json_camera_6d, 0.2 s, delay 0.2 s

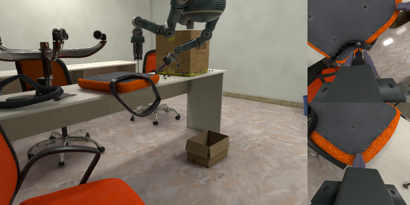R 20 -221 1812, -70 70 17, -2 -26 97, 0. L -102 -290 1590, 1 97 25, 93 -10 34, 30. Camera 1075, -1 -97 -25
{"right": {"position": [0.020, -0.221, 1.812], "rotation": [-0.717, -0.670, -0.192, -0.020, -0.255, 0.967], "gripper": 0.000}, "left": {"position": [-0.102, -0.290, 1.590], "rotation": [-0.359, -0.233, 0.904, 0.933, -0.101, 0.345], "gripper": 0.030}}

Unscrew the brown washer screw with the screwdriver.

{"right": {"position": [0.021, -0.211, 1.814], "rotation": [-0.730, -0.657, -0.188, -0.019, -0.256, 0.967], "gripper": 0.000}, "left": {"position": [-0.102, -0.291, 1.591], "rotation": [-0.978, -0.042, 0.203, 0.207, -0.247, 0.947], "gripper": 0.000}}
